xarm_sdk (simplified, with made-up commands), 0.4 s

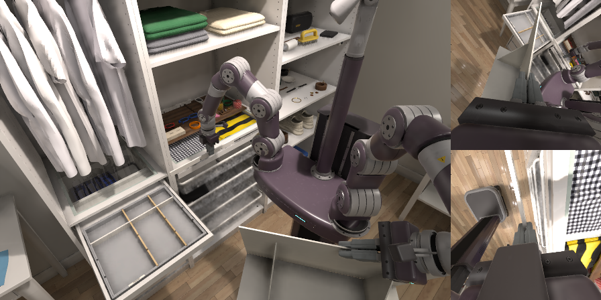R 141 -489 136, -2 -3 -100, 1 -100 3, 5. L 328 284 461, 23 -72 -65, -70 -59 41, 7. Base. Camera 684 365 959, -46 -62 -63, -78 62 -4
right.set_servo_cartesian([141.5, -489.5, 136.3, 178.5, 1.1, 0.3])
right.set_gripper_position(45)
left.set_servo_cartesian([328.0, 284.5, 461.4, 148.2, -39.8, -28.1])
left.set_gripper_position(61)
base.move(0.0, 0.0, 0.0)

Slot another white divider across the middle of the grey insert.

right.set_servo_cartesian([261.4, -453.6, 123.9, 179.3, -0.1, 0.3])
right.set_gripper_position(0)
left.set_servo_cartesian([327.8, 284.8, 462.0, 147.9, -39.9, -28.0])
left.set_gripper_position(0)
base.move(-0.1, 0.1, 0.0)
